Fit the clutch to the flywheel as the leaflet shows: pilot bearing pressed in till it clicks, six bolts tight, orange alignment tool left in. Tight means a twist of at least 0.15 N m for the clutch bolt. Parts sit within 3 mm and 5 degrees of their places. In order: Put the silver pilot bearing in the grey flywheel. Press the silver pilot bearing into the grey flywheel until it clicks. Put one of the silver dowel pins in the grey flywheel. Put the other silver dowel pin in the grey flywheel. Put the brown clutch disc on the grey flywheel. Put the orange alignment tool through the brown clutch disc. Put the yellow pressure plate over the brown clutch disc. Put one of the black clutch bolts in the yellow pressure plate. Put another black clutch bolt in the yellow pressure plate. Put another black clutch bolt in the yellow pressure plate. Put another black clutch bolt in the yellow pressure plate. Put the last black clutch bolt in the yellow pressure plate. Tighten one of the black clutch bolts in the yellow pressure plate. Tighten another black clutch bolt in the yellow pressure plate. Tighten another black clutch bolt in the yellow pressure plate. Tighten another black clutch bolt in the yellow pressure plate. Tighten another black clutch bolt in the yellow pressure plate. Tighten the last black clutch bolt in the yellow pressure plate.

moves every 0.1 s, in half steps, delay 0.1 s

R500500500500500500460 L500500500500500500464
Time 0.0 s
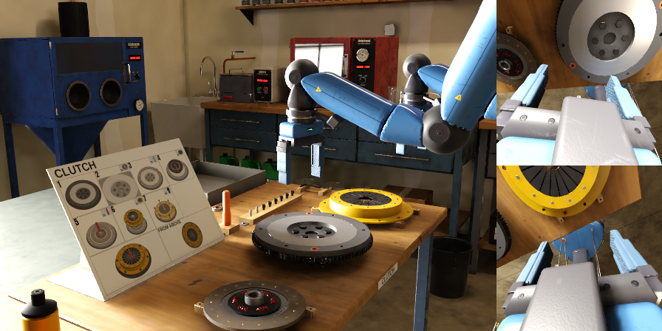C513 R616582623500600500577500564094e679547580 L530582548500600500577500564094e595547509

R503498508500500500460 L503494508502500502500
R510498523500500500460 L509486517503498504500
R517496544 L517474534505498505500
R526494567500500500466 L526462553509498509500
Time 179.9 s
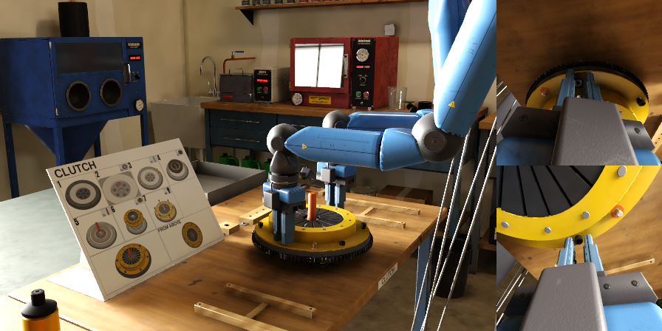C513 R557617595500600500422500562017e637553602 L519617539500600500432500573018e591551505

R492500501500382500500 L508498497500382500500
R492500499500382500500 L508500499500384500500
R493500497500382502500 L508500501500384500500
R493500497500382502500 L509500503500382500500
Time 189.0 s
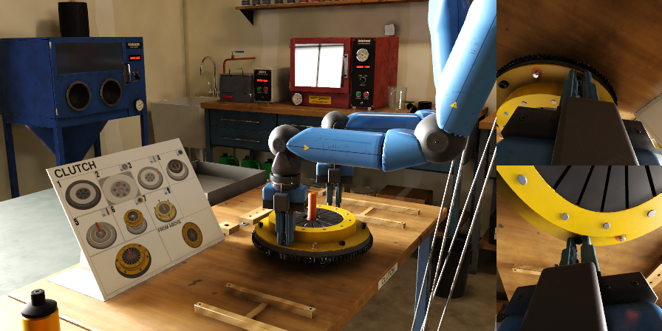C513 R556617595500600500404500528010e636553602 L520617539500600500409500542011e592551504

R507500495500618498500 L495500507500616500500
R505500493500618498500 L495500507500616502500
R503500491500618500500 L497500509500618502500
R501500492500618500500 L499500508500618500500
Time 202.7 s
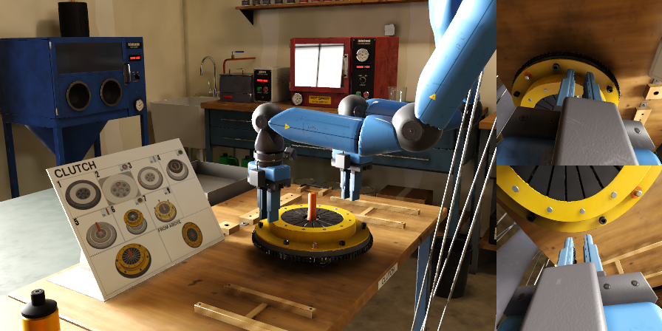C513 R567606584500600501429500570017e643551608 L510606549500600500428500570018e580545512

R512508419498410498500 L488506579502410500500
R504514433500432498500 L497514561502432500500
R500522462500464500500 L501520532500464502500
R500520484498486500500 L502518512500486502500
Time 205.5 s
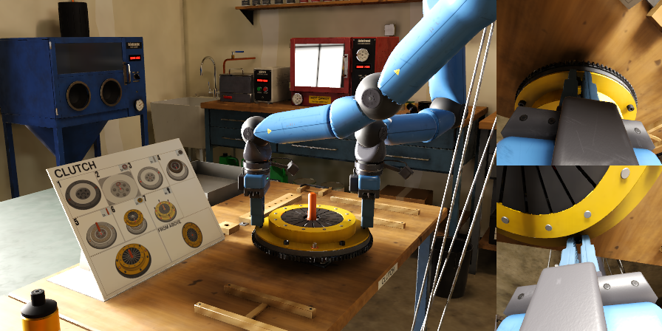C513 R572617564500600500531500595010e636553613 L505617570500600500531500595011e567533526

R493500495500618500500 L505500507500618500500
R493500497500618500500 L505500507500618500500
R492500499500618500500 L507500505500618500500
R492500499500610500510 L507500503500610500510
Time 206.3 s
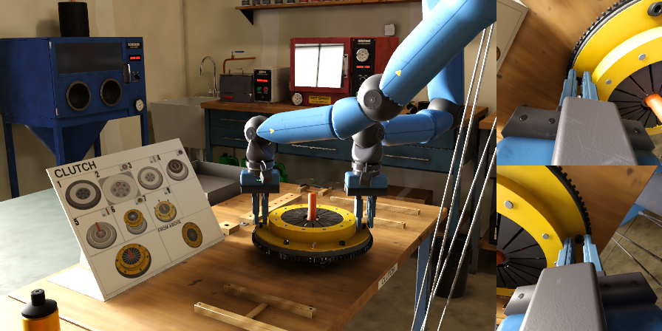C513 R570617563500600500600500501017e634553611 L507617571500600500600500501016e568533527

R507500503500386500500 L496500499502386500500
R507500503500382500500 L493498495500380500500
R507500505500382500500 L495498493500380500500
R505500507500382500500 L497498492500382500500
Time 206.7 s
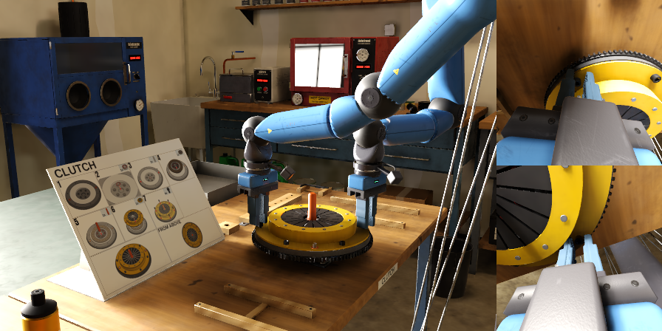C513 R571617563500600500573500568017e635553612 L505617571500600500573500568018e567533527

R503500508500382500500 L498500490500382500500
R501498508500382500500 L499500492500382500500
R499498508500382500500 L501500492500382500500
R497500509500382500500 L503500491500382500500
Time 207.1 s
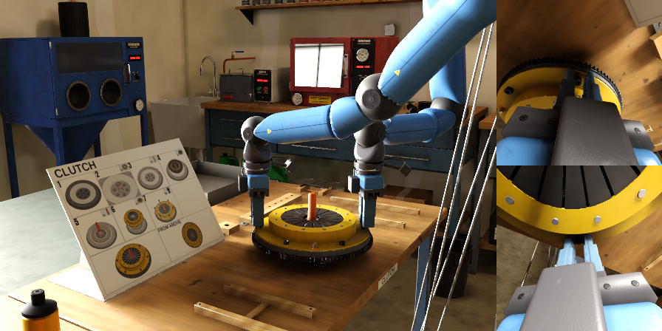C513 R572617565500600500481500598017e636553613 L505616569500600500481500598018e567533526

R497500507500382502500 L505500493500382500500
R495500505500382502500 L505500495500382500500
R492500503500382500500 L508500497500382500500
R492500501500390500482 L508500497500390500482
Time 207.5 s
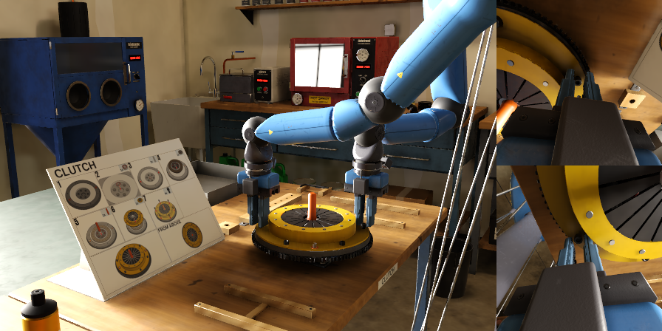C513 R571617567500600500412500547017e637552613 L506617568500600500411500546018e569535525

R496498501500432500500 L506500499500432500500
R500500500500484500500 L502500500500486500500
R504500499500546500500 L496500501500546500500
R506500499500594500500 L494500503500594500500
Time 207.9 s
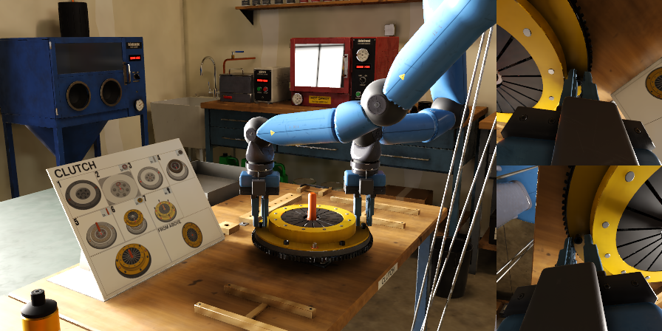C513 R570617567500600500401500514012e636553612 L506617567500600500401500514011e570536524

R506500497500614500500 L492500503500614500500
R505500495500618500500 L493500505500618500500
R505500493500618500500 L495500507500618500500
R503500493500618500500 L495500509500618500500
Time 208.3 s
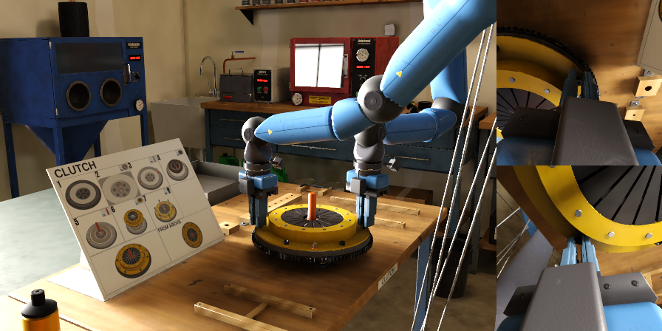C513 R572617566500600500446500584010e637552613 L505617568500600500445500584011e568534525

R501500492500618498500 L497500509502618500500
R499500492500618498500 L499500508502618500500
R497500492500618500500 L501500508500618500500
R495500495500618500500 L503500508500618500500
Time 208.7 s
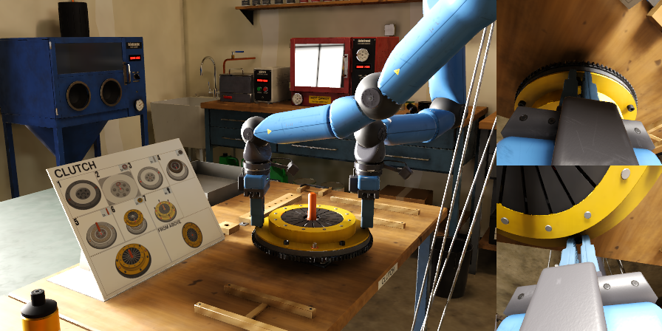C513 R572617564500600500531500595010e635553613 L505617570500600500531500595011e567533526

R495500495500618500500 L505500507500618500500
R493500495500618502500 L505500507500618500500
R491500497500618502500 L507500505500618500500
R492500499500610500510 L507500503500610500510
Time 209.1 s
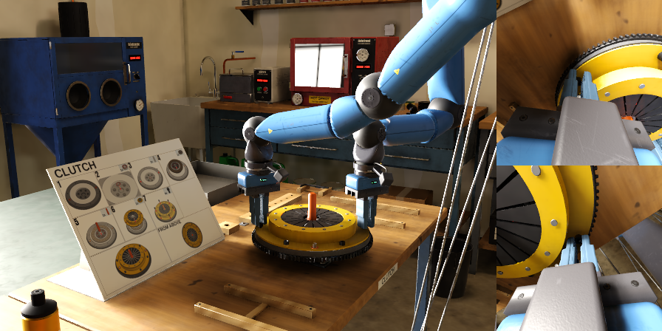C513 R571617563500600500589500545010e634553612 L506617571500600500589500545011e567533527

R494500501500568500507 L505500503500568500507
hold
hold
R500500502500500502500 L502500500500500500500
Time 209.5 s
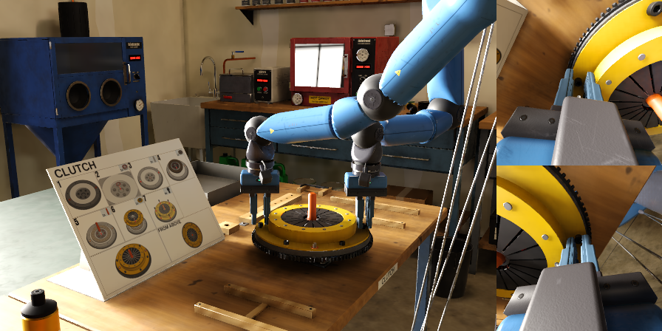C513 R570617563500600500600499494011e633553611 L507617571500600500600500494020e568533527

hold
R500498500500500500500
R500498498
hold
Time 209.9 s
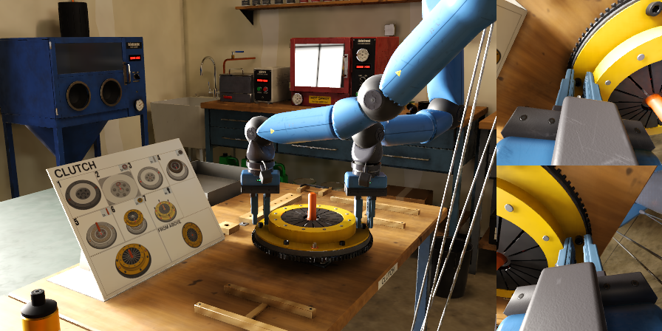C513 R570617563500600500600500494017e634553611 L507617571500600500600500494018e569534527

hold
hold
R504500501500450500500 L496498501500450500500
R509500503500400500500 L494498499500402500500
R509500503500384500500 L493500497500384500500
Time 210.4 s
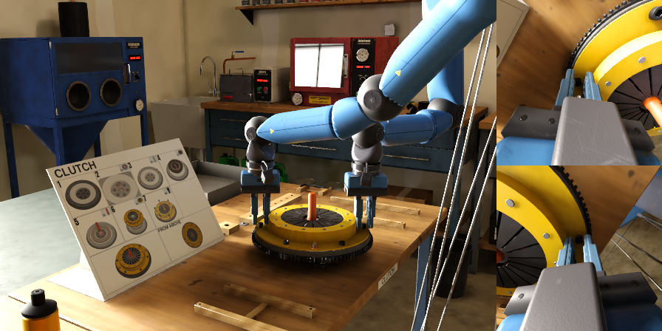C513 R570617563500600500600500509017e634553611 L506617571500600500600500509018e568533527

R507500503500384500500 L493500495502382500500
R505500505500382500500 L493498493502382500500
R505500507500382500500 L495498493500382500500
R503500508500382500500 L499500492500382500500
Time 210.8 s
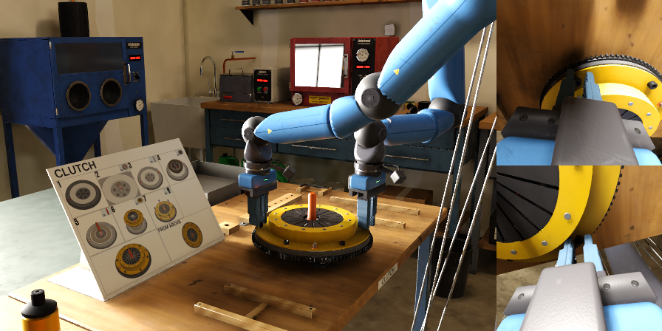C513 R572617564500600500556500583017e635553612 L505617570500600500556500583018e567533527

R501500508500382500500 L501500492500382500500
R499498508500382500500 L501500492500382500500
R497498507500382500500 L503500493500382500500
R495500507500382500500 L505500493500382500500
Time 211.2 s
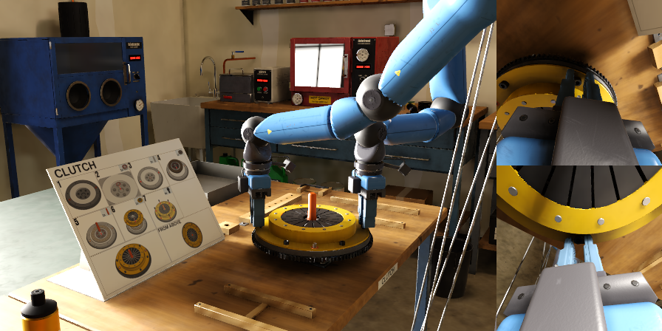C513 R572617565500600500470500596017e636552613 L505617569500600500470500595018e568534526

R495500505500382500500 L505500495500382500500
R492500503500382502500 L508498497502382500500
R492500503500390502482 L508500497502390500482
R496500501500432500500 L506500497500432500500
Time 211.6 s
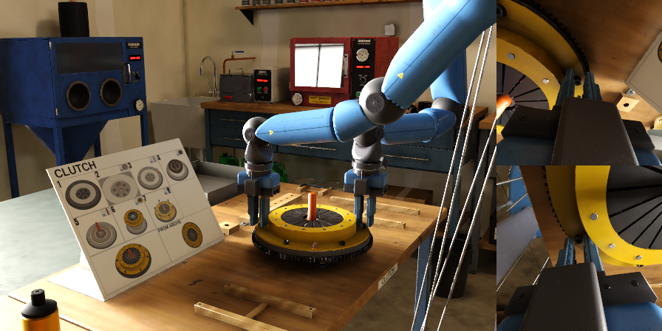C513 R571617567500600499407500537017e637553612 L506617568500600500407500536018e569535524

R500500498500484500500 L502500500500486500500
R504500499502546500500 L496500503500546500500
R506500499502594500500 L492500503500594500500
R508500497500614500500 L492500503500614500500
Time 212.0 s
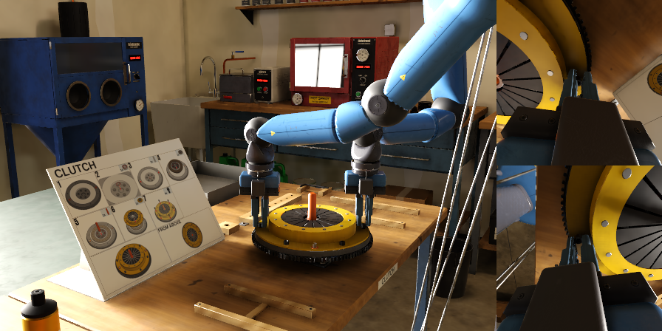C513 R571617567500600500403500522011e636553612 L506617567500600500403500522011e570536524

R505500495500618500500 L493500505500618500500
R505500493500618500500 L495500507500618500500
R503500493500618500500 L495500509500618500500
R501500492500618500500 L497500509500618500500
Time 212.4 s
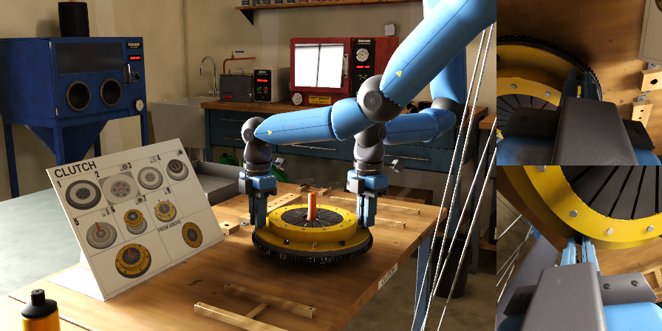C513 R572617566500600500455500589010e636553613 L505617568500600500455500589011e568534525

R499500492500618500500 L499500508500618502500
R497500492500618500500 L501500508500618502500
R495500495500620500500 L503500508500618500500
R493500495500620500500 L505500507500618500500
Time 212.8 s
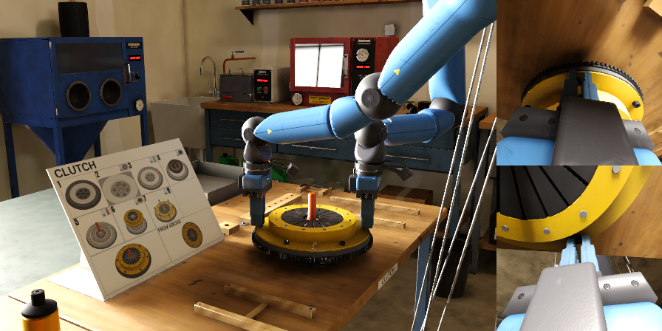C513 R572617564500600500542500591010e635553612 L505617570500600500542500591011e567533527

R493500497500618500500 L505500507500618500500
R491500497500618502500 L507500505500618500500
R492500499500610502510 L507500503500610500510
R494500501500568500507 L505498503500568500507
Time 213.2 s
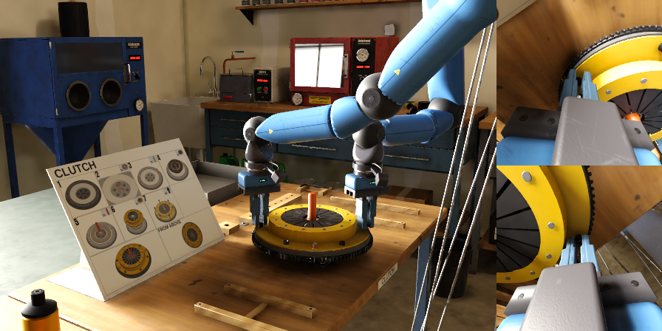C513 R571617563500600500597500524010e634553611 L506617571500600500597500524011e568533527

R498500502500514500500 L500498502500516500500
R504500501500454502500 L496498503500454500500
R504500501500406502500 L494498501500406500500
R504498501500384500500 L495500497500386500500
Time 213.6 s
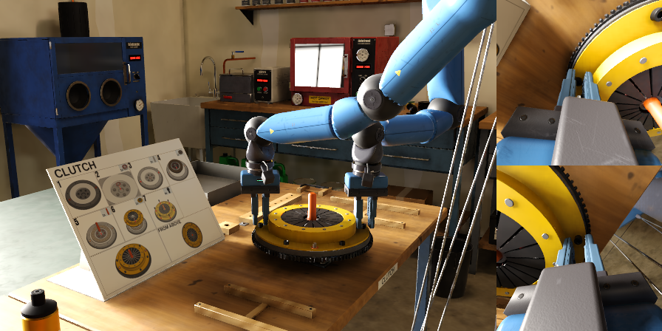C513 R571617563500600500600500509020e634553611 L506617571500600500600500509020e568533527

R504498501498380500500 L493500495500382500500
R505500503500380500500 L493500493502380500500
R505500507500382500500 L495500491502382500500
R505500507500380500500 L498500490500382500500
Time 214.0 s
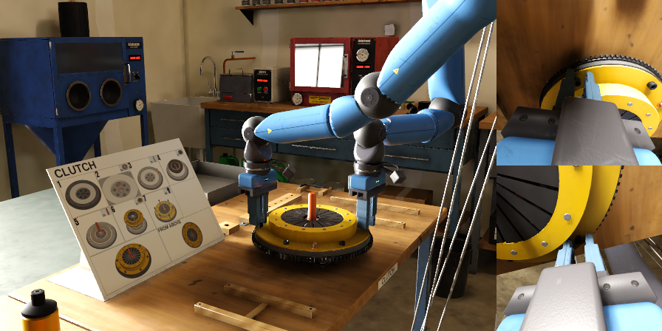C513 R571617564500600500556500583020e635553612 L505617571500600500556500583018e567533527

R503500508500380500500 L501498492500382500500
R499500508500382500500 L503500493500382500500
R497500509500382500500 L503500493500382500500
R495500507500382500500 L505500493500382500500
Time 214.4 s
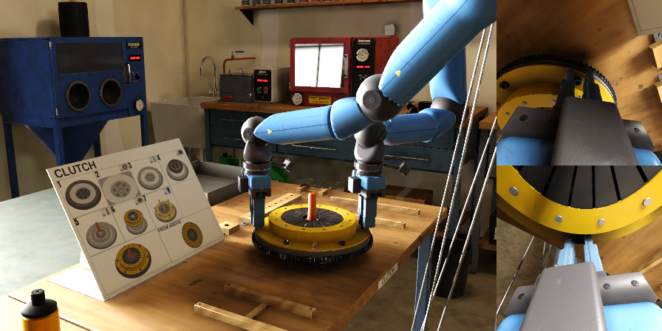C513 R572617565500600500470500595017e636553613 L505617569500600500470500596018e568534526

R495498505500382500500 L505500493500382500500
R492498503500382502500 L505500495502382500500
R492500501500390502482 L508500497502390500482
R496500501500432500500 L506500499500432500500
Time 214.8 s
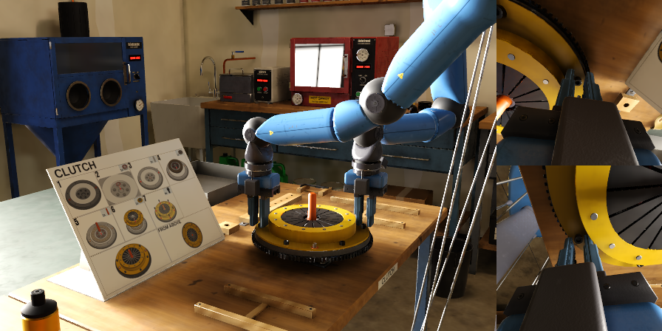C513 R571617567500600499407500536017e637553612 L506617567500600500407500537018e569535524

L502500502500476500500
hold
hold
hold
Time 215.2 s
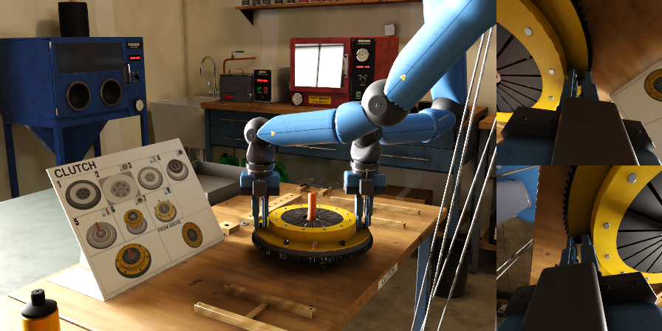C513 R570617567500600499400500507010e636553612 L506617567500600500400500507011e570536524

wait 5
R504500499500548500500 L494498503500550500500
R506500499502598500500 L492498503500600500500
R508500497500616500500 L491500505500616500500
R505500495500618500500 L493500507500618500500
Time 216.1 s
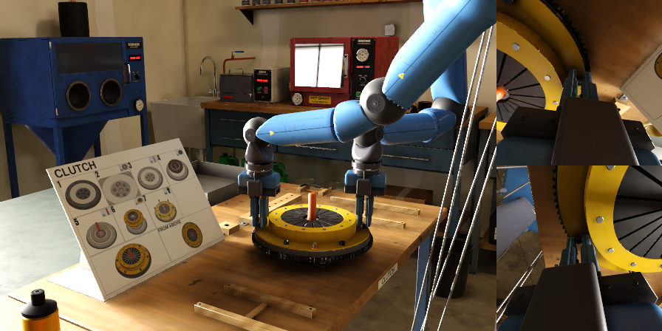C513 R571617566500600500409500542010e636553612 L506617567500600500409500542011e569535525

R505500493500618500500 L493500509500618502500
R503500493500618500500 L495500509500618502500
R501500492500618500500 L496500511500618500500
R499500492500618500500 L498498510500618500500
